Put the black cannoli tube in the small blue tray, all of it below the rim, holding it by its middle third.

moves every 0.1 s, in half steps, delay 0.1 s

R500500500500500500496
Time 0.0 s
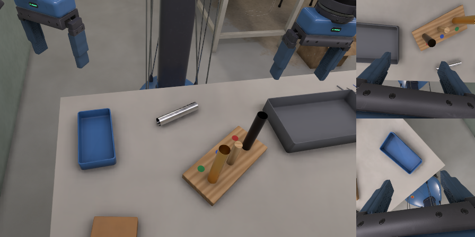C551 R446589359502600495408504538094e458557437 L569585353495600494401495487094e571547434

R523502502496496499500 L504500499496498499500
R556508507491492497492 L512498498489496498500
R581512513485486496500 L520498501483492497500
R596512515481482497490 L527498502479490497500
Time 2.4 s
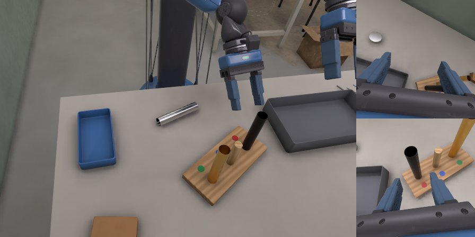C551 R553615357526568431406500465056e483562455 L595582351513564424409479466094e574564472

hold
hold
R505516483498500500500
R511534466
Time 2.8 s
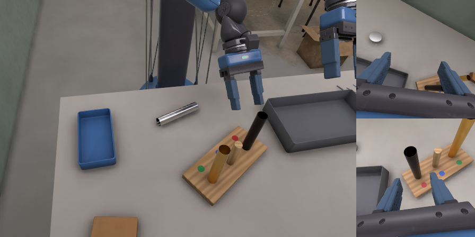C551 R553617356526567431406500465056e484561454 L595582352513564424408479466094e574564472

R515542457
R517544455500502500500
R512534464
R509522478500500500460
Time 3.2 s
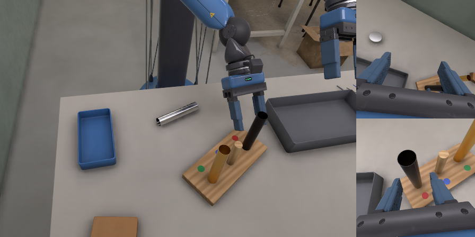C551 R556626346526567430406500465056e492555443 L595582351513564425408479466094e574564472

R504512489500500500460
R501504494500500500460
hold
R500500500500500500460
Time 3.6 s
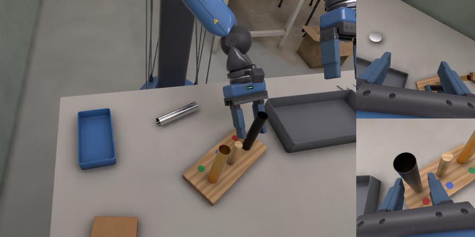C551 R557627344526567430406500465033e495553440 L595582351513564424408479466094e574564472

R500500500500500500467
hold
hold
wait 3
R500480500
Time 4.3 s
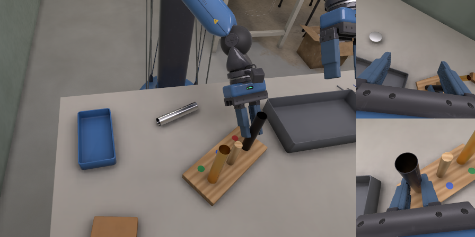C551 R557627344526567430406500465024e495553440 L595582351513564424408479466094e574564472

R500456500
R500438500
R500430502
R500426500
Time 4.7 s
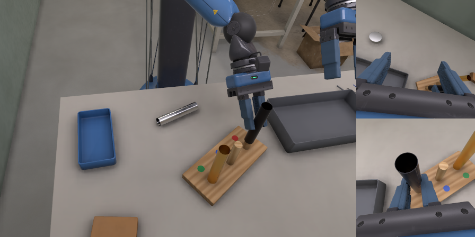C551 R557615345526567430406500465024e491556444 L595582351513564424408479466094e574564472

R500434500
R502454500
R502472500
R500486498
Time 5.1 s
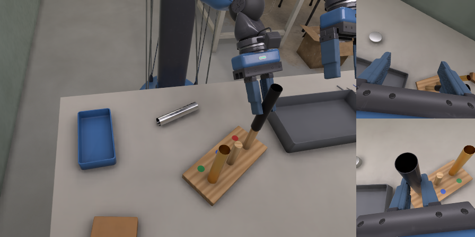C551 R557604345526567430406500465024e490557446 L595582351513564424408479466094e574564472

hold
hold
hold
R490496502503506493500
R480492501506514487500
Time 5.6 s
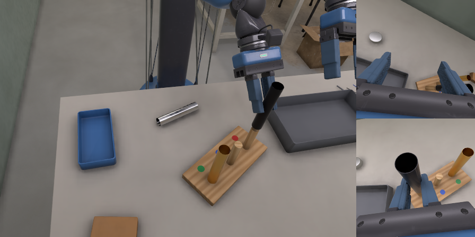C551 R557604344526567430406500466024e489558446 L595582351513564424408479466094e574564472

R469488499507518483500
R465486500509522478500
R460488501510524476500
R458488501510526476500
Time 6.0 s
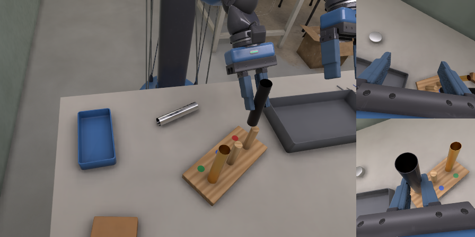C551 R550601344525567431403516481024e485560448 L595582351513564424408479466094e574564472

R455490499510526476500
R455490499510526476500
R455492499510526476500
R455492499508526476500
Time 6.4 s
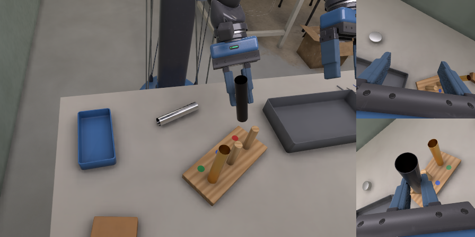C551 R540599344524568431406535502024e480562451 L595582351513564424408479466094e574564472

R453494500510528476500
R453494500510528474500
R451494500510528474500
R454496502510526476500
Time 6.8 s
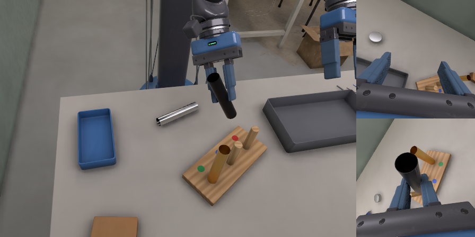C551 R530598344523569431418552524024e476563454 L595582351513564424408479466094e574564472

R453498500510526476500
R453500500508528476500
R453500500508528476500
R453502500510528474500
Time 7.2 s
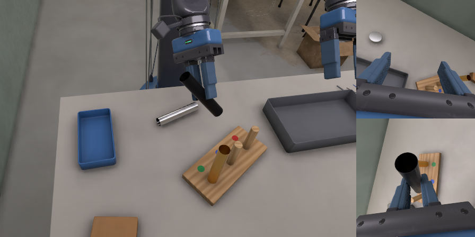C551 R519598344522569432436563543024e472564457 L595582351513564424408479466094e574564472

R453502500510528474500
R453502500508528476500
R453506500508526476500
R453506500508526476500
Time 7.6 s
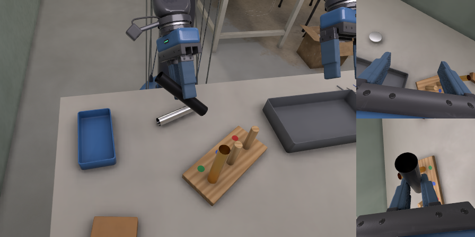C551 R509599344521570432460570559024e469565460 L595582351513564424408479466094e574564472

R453506500510528476500
R454508502510528476500
R454510502508528476500
R453510500508528474500
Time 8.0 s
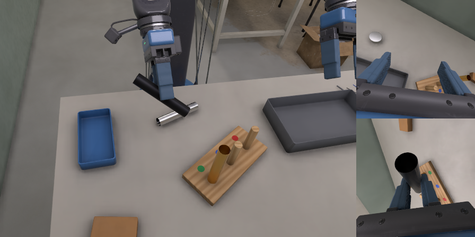C551 R499600344521571433487570570024e467565462 L595582351513564424408479466094e574564472

R453510500508528474500
R455512499508528476500
R455514499510528476500
R456516501510528476500
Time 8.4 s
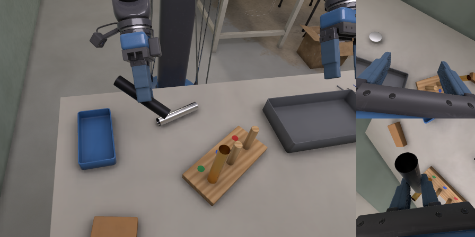C551 R489603344520571433516565574024e466565463 L595582351513564424408479466094e574564472

R456516501508528476500
R458518501508528476500
R458520501508528476500
R457522499508528476500
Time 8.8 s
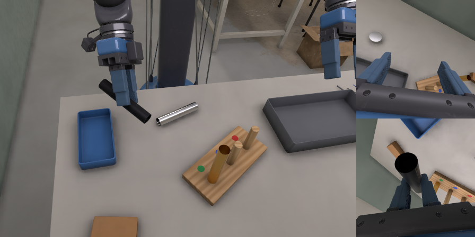C551 R479607344519572433543555572024e465565464 L595582351513564424408479466094e574564472

R459522499508528476500
R462524500508530476500
R462526500508530476500
R464528500508528476500
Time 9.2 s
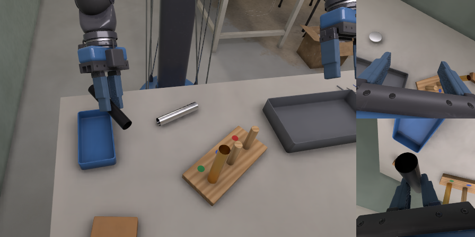C551 R470613344518573434567540562024e463565463 L595582351513564424408479466094e574564472

R468530501506528477500
R470534501506528477500
R472536501508528476500
R478536500509528478500
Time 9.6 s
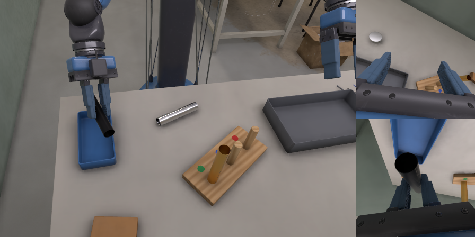C551 R463620344517573434585523547024e462565461 L595582351513564424408479466094e574564472

R484534501507526479500
R488534502507524479500
R492530501505522483500
R496522501504518487500
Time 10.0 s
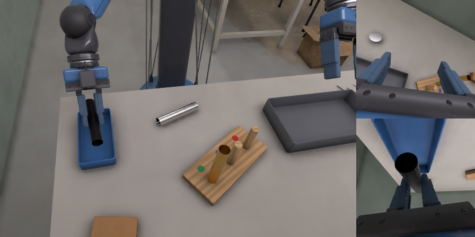C551 R459628344517574435595505530024e462565459 L595582351513564424408479466094e574564472

R500510500503510491500
R500502500
hold
hold
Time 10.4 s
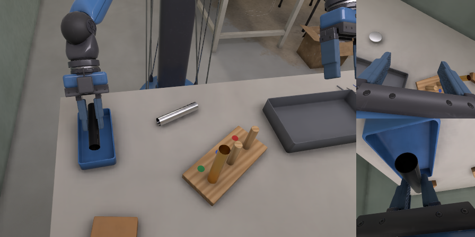C551 R459630344516574435597500524024e462565459 L595582351513564424408479466094e574564472

R500514500
R500532500
R500544502
R500548502
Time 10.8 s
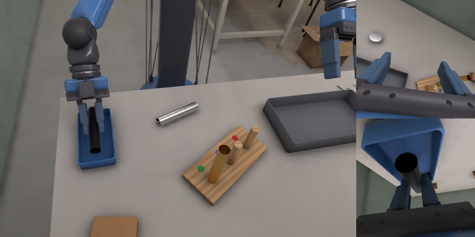C551 R459636344516574435597500524024e461564456 L595582351513564424408479466094e574564472

R500536500
R500520500500498500512
R500508502
R500504502
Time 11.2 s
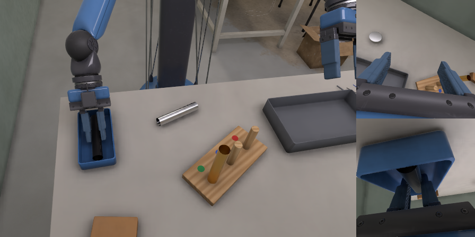C551 R459642344517574435597500525024e461563454 L595582351513564424408479466094e574564472

hold
R500500500
hold
hold
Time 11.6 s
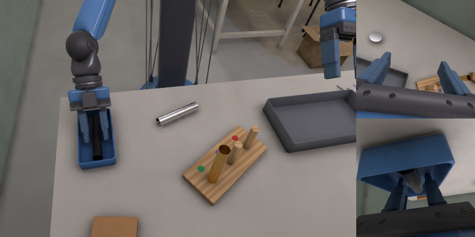C551 R459642344517574435597500525036e461563453 L595582351513564424408479466094e574564472

hold
hold
R500478502
R499454506
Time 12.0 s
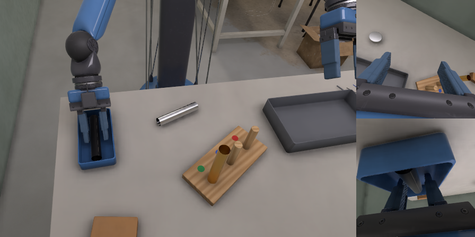C551 R459640344517574435597500525036e461564455 L595582351513564424408479466094e574564472

R498438512
R495430519500500500540
R494428525500500500540
R493432530500500500540
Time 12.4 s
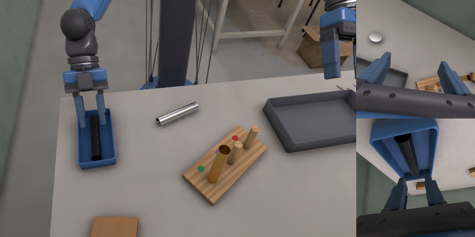C551 R458625348517574435597500525044e462565464 L595582351513564424408479466094e574564472

R492446528500500500540
R494460523500500500536
R496478513
hold
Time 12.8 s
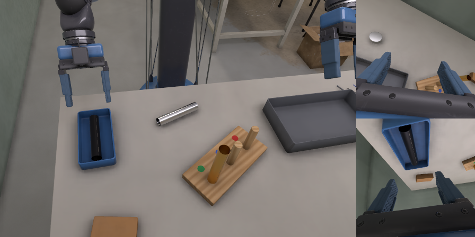C551 R457616353516574435597500525081e463566470 L595582351513564424408479466094e574564472

hold
hold
hold
hold
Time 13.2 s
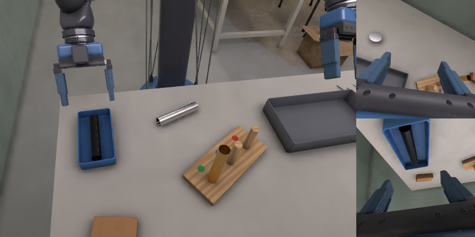C551 R457616353517574435597500525094e463566470 L595582351513564424408479466094e574564472

hold
hold
hold
hold
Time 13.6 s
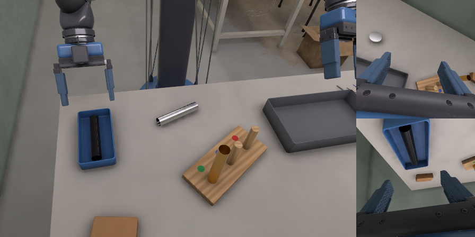C551 R457616353517574435597500525094e463566470 L595582351513564424408479466094e574564472

hold
hold
hold
hold
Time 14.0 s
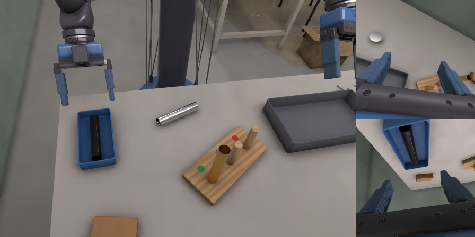C551 R457616353517574435597500525094e463566470 L595582351513564424408479466094e574564472

done
